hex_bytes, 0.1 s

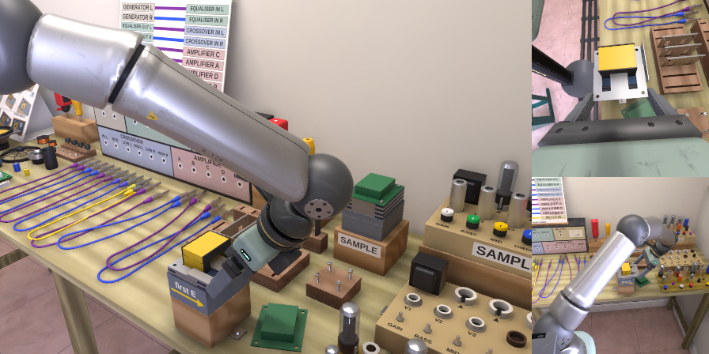R -53 409 563, -49 79 37, 61 0 80, 95. Camera 539, -1 41 91, 100 3 0

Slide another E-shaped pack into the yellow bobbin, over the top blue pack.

805803809800800800397
